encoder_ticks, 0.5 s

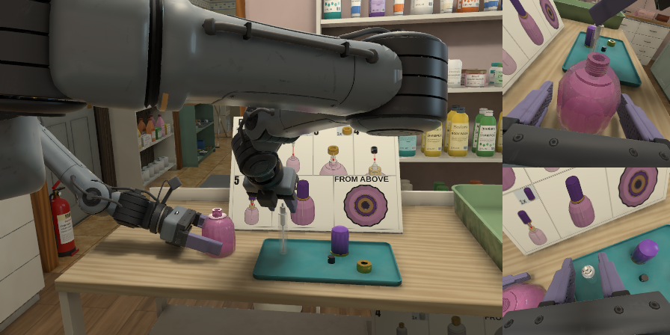R joints 81 31 -100 103 -39 -42 -59, 589 -28 116, 67 27 -69, 38 -92 0, 36. L joints 64 49 -119 101 27 -1 -116, 510 86 34, 57 -76 -31, -80 -60 0, 94. Torso joints 756. Base. Camera -92 -607 420, 69 68 -24, 69 -72 -4
2969,2396,913,3221,1605,1569,1378,36,2780,2609,696,3200,2352,2033,731,94,756,0,0,2048

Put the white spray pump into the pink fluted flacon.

2969,2396,913,3222,1605,1569,1378,0,2780,2609,697,3201,2351,2033,731,54,756,0,0,2048
